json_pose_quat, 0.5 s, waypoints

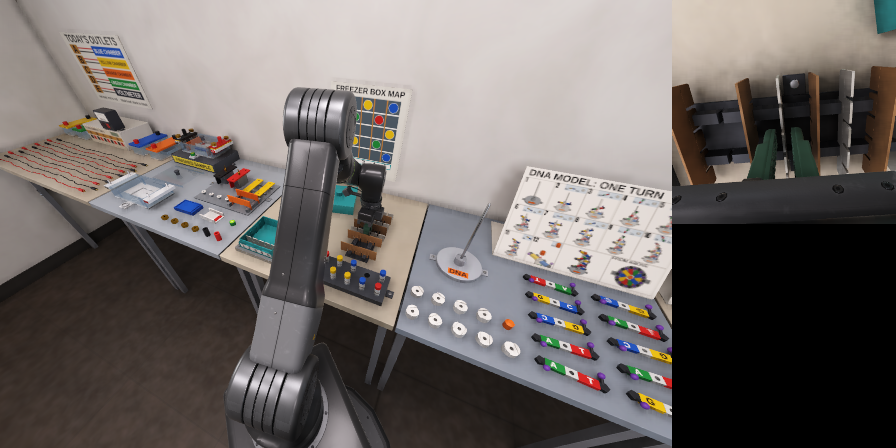R 438 -415 833, 0 0 -100, 65 -76 0, 15. Base. Camera -93 -38 1443, 67 -32 -67, -43 -90 0
{"arm": {"position": [0.438, -0.415, 0.833], "rotation": [0.001, 0.939, 0.345, -0.001], "gripper": 0.015}, "base": [0.000, 0.000, 0.000]}

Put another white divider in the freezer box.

{"arm": {"position": [0.438, -0.414, 0.833], "rotation": [0.000, 0.939, 0.345, -0.002], "gripper": 0.000}}
